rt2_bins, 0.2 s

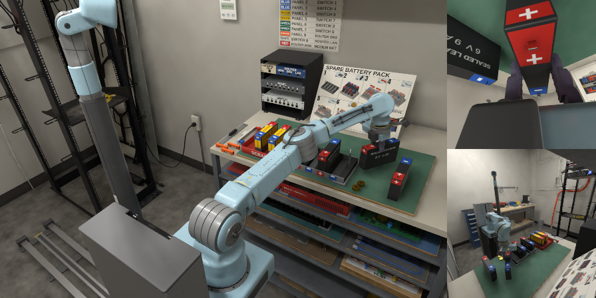R 768 -234 124, 16 -12 -98, 56 83 -1, 34. Base. Camera -372 -425 836, 64 55 -54, 60 -79 -9

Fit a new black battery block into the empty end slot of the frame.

0 128 128 130 129 127 130 167 128 128 128
